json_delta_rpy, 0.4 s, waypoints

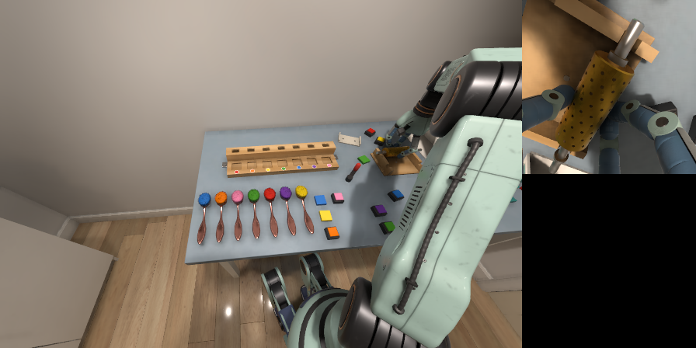R 360 -462 36, -1 0 -100, 97 -26 0, 21, tips 0 -43 146, 6 3 146, -4 3 147. Base. Camera 77 185 507, 57 -20 -80, -34 -94 0

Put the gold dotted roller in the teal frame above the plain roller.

{"arm": {"position": {"x": -13.4, "y": -8.8, "z": 135.4}, "grip": 0.14, "thumb": {"thumb_x": 0.0, "thumb_y": 14.1, "thumb_z": -3.0}, "index": {"index_x": -15.1, "index_y": -7.8, "index_z": -10.2}, "middle": {"middle_x": 16.5, "middle_y": -9.9, "middle_z": -11.9}}, "base": {"forward": 0.0, "left": -0.1, "turn_left": 0.0}}
